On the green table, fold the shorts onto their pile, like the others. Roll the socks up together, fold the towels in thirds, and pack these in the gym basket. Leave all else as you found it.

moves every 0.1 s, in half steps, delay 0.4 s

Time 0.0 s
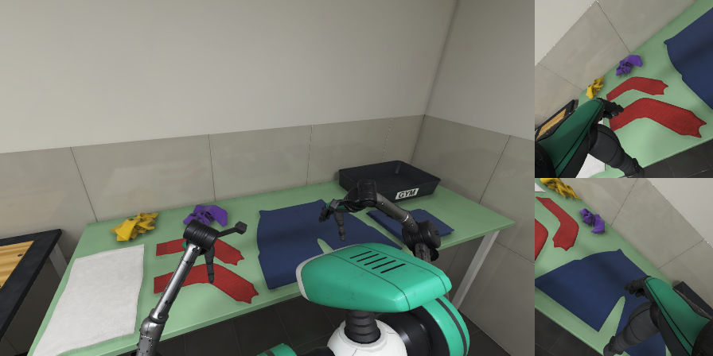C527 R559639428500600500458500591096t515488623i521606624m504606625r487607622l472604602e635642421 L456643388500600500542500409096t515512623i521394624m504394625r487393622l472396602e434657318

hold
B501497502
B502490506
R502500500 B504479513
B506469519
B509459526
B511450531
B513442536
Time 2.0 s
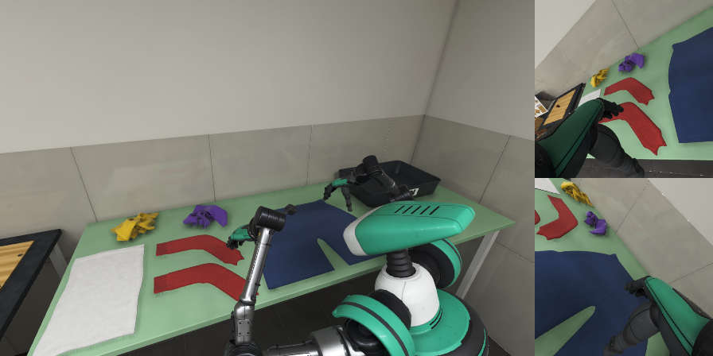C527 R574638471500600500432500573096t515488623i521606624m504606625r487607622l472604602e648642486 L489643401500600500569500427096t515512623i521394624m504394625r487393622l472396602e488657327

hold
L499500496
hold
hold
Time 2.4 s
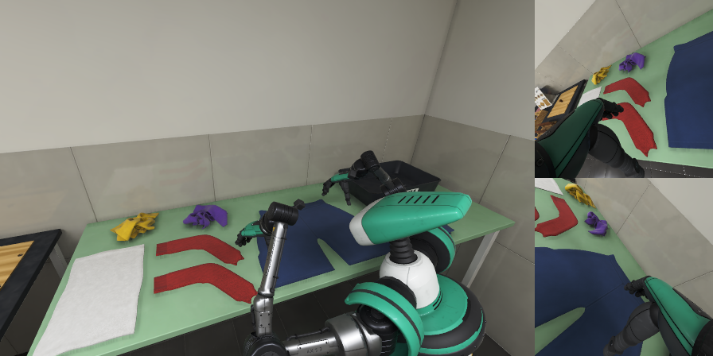C527 R576639481500600500427500568096t515488623i521606624m504606625r487607622l472604602e648642502 L496643405500600500573500432096t515512623i521394624m504394625r487393622l472396602e501657331

hold
hold
hold
hold
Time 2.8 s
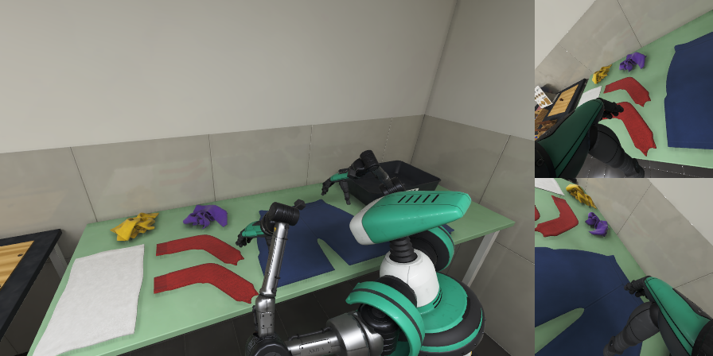C527 R575638481500600500427500568096t515488623i521606624m504606625r487607622l472604602e648642504 L496643404500600500574500432096t515512623i521394624m504394625r487393622l472396602e502657332

R485506508500504500500t500505501i500495501m500495500r500495500l500497502e500492498 L502504502500502500500t500495501i500505501m500505500r500505500l500503502
R465514519500506500500t500510501i500490501m500489500r500490500l500492504e498488498 L505512507500506500500t500490501i500510501m500511500r500511500l500508504e504498486
R441524531500510500500t500511501i500488501m500488500r500488500l500491504e495478495 L507520509500510500500t500488501i500512501m500512500r500512500l500509504e508496475
R425530539500514500500t500512500i500488500m500488500r500488500l501492504e485474494 L508526511500512500500t500487500i500512500m500512500r500512500l500508504e509496469
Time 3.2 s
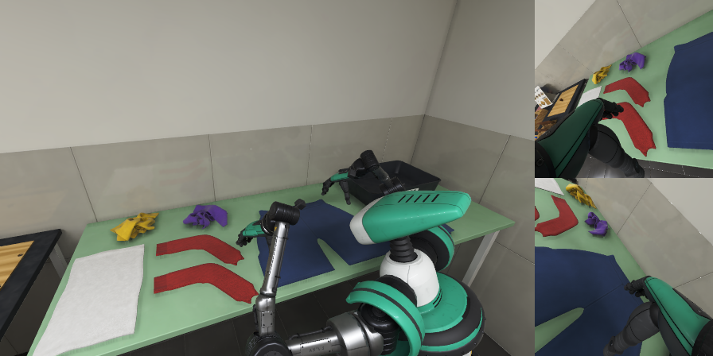C527 R575639481500600500427500568096t515488623i521606624m504606625r487607622l472604602e648642504 L496643405500600500574500432096t515512623i521394624m504394625r487393622l472396602e502657332

R419534542500516500500t500512500i500489500m500488500r500488500l501494503e471480493 L510528512500514500500t500488500i500511500m500512500r500512500l500506503e511494469
R416536546502516502500t500512500i500489500m500488500r500488500l500490502 L510530514500514500500t500488500i500511500m500512500r500512500l501510502
R416534546502516502500t500502500i500501500m500499500r500494500 L510528514502514500500t500498500i500499500m500501500r500506500
R416536546502516502500t500511500i500496500m500498500r500495500l500493500 L510530514502514500500t500489500i500504500m500501500r500504500l500507500
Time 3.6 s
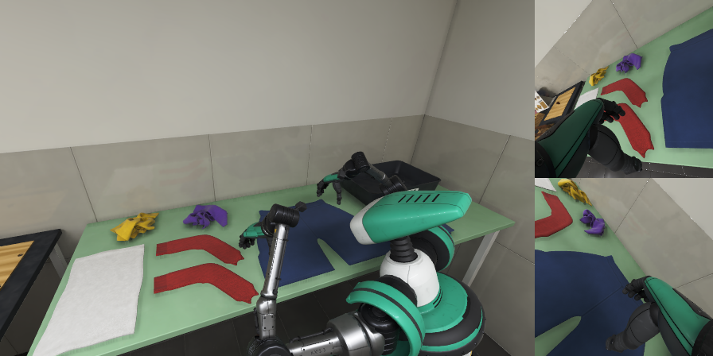C527 R567642486501600500430501572080t515499624i521593626m504594625r488595622l472596606e647640503 L497646406500600500570500429079t515500624i521407626m504406625r488405622l472404606e503657329

R414534543502516502500t500501500i500498500m500497500r500498500l500499500 L510528512502514500500t500499500i500502500m500503500l500501500
R414534543502516502500t500503500i500496500m500495500r500497500l500497500 L510528512500514500500t500497500i500504500m500505500r500503500l500503500
R416534544502516502500t500501500m500499500 L510528514500514500500i500504500m500505500
R416534544500516502500t501517498i500492499m500497499 L510528514500514500500t500488498i500506499m500502499
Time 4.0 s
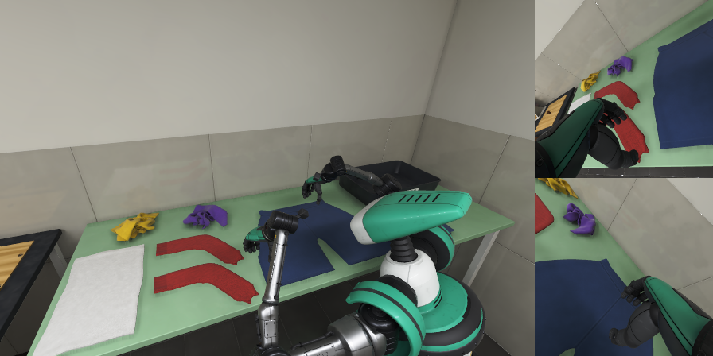C527 R550649495501600499439501579060t515510624i521585626m504585625r488583622l472585609e639637502 L499652409500600500563500422060t515490625i521415626m504415625r488418622l473415609e505657325

R414536543500516502500t500501500i500498500m500498500 L510528514500514500500t500499500i500502500m500502500r500501500
R414536543502516502500t500506499i500495500m500496500 L510528514500514500500
R414534543502516502500t499493500i500502500m500499500 L510528514500514500500
R416536544502516502500t500495500 L510530512500514500500
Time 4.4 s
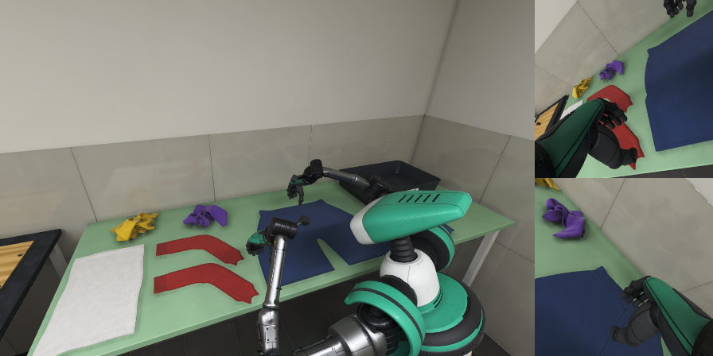C527 R533656504501600500448501585050t515515625i521581626m504581625r488579622l472581609e626638499 L501658412500600500555500416049t515485625i521421626m504421625r488420622l473419609e505659323

R419536542502516502500i500502500 L508530511502512500500
R421540540502514502500 L508532511502512500500
R437552531502510502500 L510550514500512500500
R454568521 L512572514500514500500
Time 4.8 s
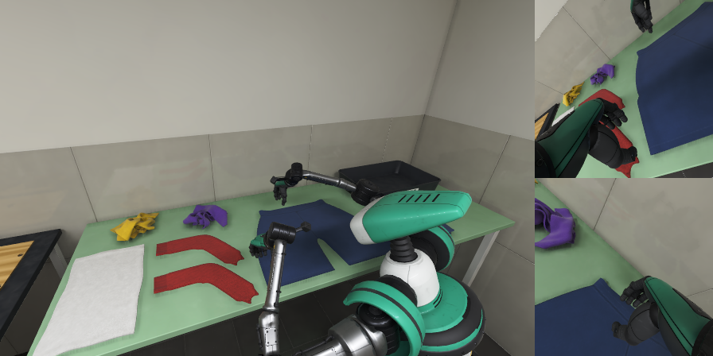C527 R516663513501600499457501590043t515519624i521577625m504578625r488579622l472581609e610639493 L503664414500600499546500411048t515484625i521422626m504422625r488421622l473419609e506661322

R472562514 L512568512500510500500
R483540507 L509544507500506500500
R493518503 L506518503
L502506500
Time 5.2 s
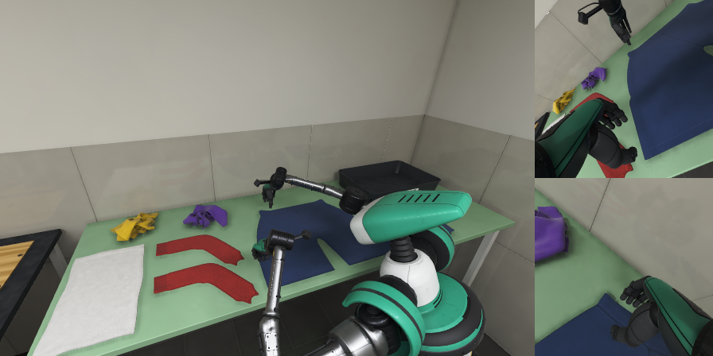C527 R502672520501600499465501594047t515516624i521578625m504578625r488579622l472581609e593642479 L505673417500600500538500408048t515484625i521422626m504422625r488421622l473419609e507663320

hold
hold
hold
R500504500 L500504500502500500500
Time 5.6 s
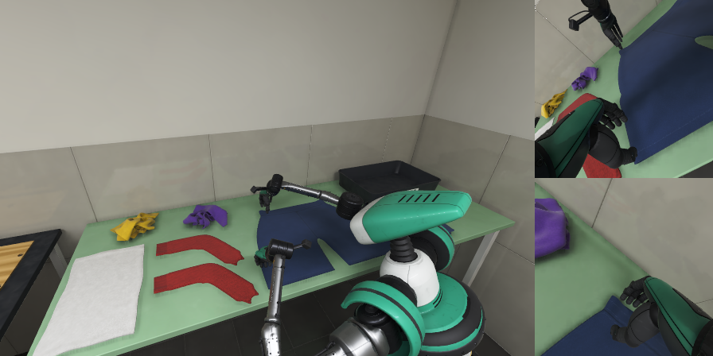C527 R499680522500600500465500594047t515516624i521578625m504578625r488579622l472581609e589646474 L506681418500600500535500406048t515484625i521422626m504422625r488421622l473419609e508665317

R500514500 L498512502
R502524500502500500500 L497520504502500500500
R502528500 L497524504502500500500
R502526500502500500500 L497526504
R502526500 L495524503502500500500
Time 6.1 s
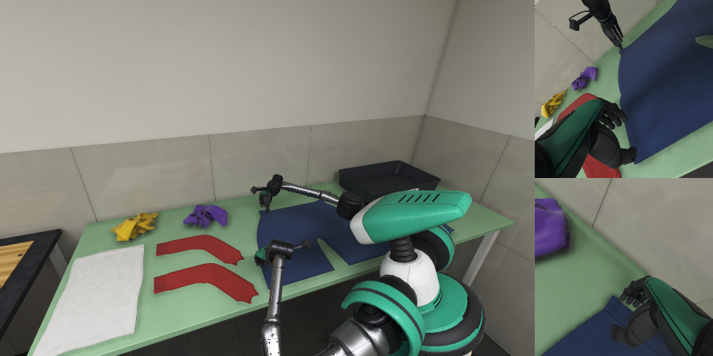C527 R499680522500600500465500594047t515516624i521578625m504578625r488579622l472581609e589646475 L506682419500600500535500406048t515484625i521422626m504422625r488421622l473419609e509665317

R502522500502500500500 L498520502
R502516500 L500514500
R500508500 L500506500
R500504500 L500504500
